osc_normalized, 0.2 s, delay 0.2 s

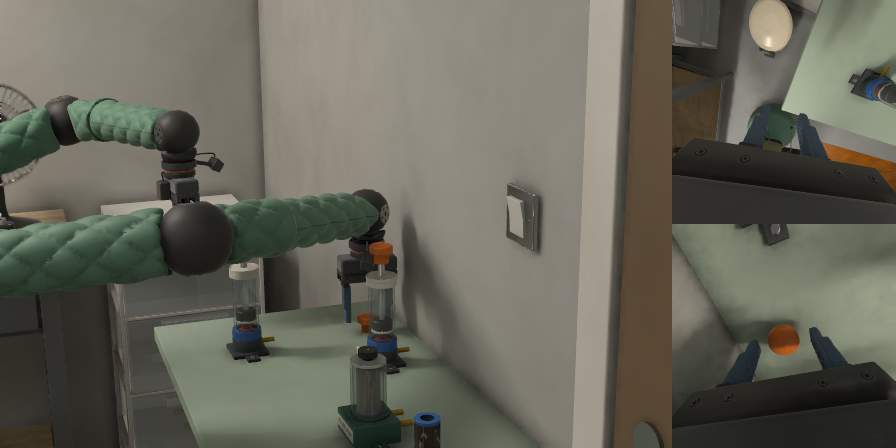R 981 -208 36, 0 0 -100, -98 19 0, 69. L 680 20 183, 0 0 -100, 0 -100 0, 38. Camera 156 -1963 724, 39 89 -25, 91 -40 -2

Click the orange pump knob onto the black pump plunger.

[-0.002, -0.001, 0.002, 0.000, 0.000, 0.000, 0.47, 0.000, 0.000, 0.000, 0.000, 0.000, 0.000, 0.32]
